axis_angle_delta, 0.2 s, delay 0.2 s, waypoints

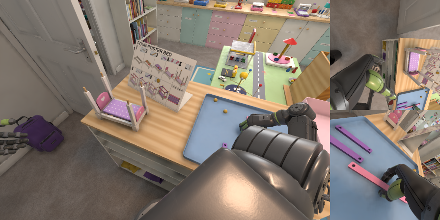R 111 -602 19, -1 0 -100, 88 48 -1, 30, tips 15 24 125, 24 69 125, 7 69 125, -10 41 66, -22 40 59. L 506 165 285, -17 -90 -40, -38 -32 87, 96, tips 15 12 123, 21 -106 124, 4 -106 125, -13 -107 122, -28 -104 102. Base. Head -37 49. Camera 82 -47 620, 52 -39 -76, -61 -80 0

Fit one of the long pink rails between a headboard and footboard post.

right position: 0.0 0.1 -0.2; rotation: 0.40 -0.84 -0.37 0.2; gripper: 2.0; thumb: 0.0 0.5 -0.1; index: 0.0 -0.4 0.0; middle: 0.0 -0.5 0.0; little: 0.1 0.0 0.0
left position: 0.1 0.0 0.0; rotation: -0.66 0.75 0.01 0.1
base: 0.0 0.0 0.0
